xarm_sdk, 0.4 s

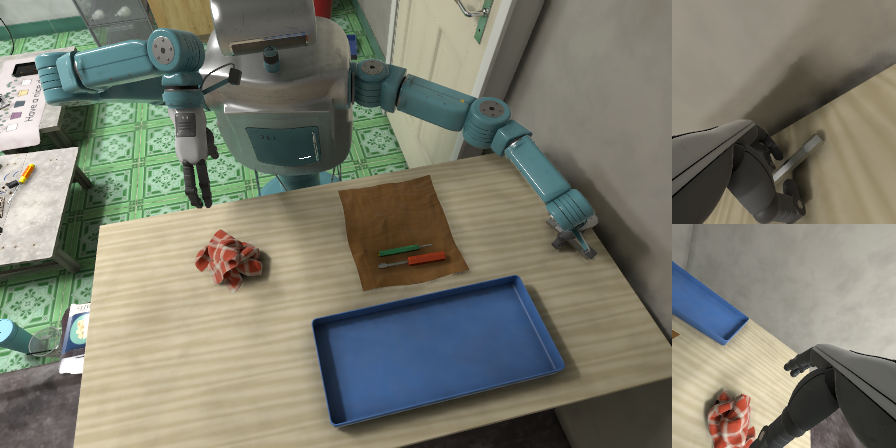R 512 -92 288, 0 0 -100, 100 0 0, 96, tips 15 -12 123, 21 106 124, 4 106 125. L 495 722 -2, -1 0 -100, 53 -85 0, 19, tips 17 -23 106, 17 -71 107, 6 -44 74. Base. Camera 1005 155 877, -54 -1 -84, 1 100 -2
right.set_servo_cartesian([511.9, -92.3, 287.9, 180.0, 0.0, 90.0])
right.set_gripper_position(850)
right.move_thumb(15.0, -12.0, 123.1)
right.move_index(21.2, 105.6, 124.3)
right.move_middle(4.0, 106.3, 125.3)
left.set_servo_cartesian([495.1, 721.8, -1.7, -179.8, 0.2, 31.7])
left.set_gripper_position(169)
left.move_thumb(16.6, -23.0, 106.4)
left.move_index(16.8, -70.6, 107.5)
left.move_middle(6.2, -43.7, 74.0)
base.move(0.0, 0.0, 0.0)

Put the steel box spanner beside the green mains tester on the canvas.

left.set_servo_cartesian([495.2, 721.8, -5.1, -179.8, 0.2, 31.7])
left.set_gripper_position(156)
left.move_thumb(17.1, -25.5, 106.3)
left.move_index(17.2, -68.1, 107.5)
left.move_middle(6.2, -43.6, 73.7)
base.move(-0.1, 0.0, 0.0)
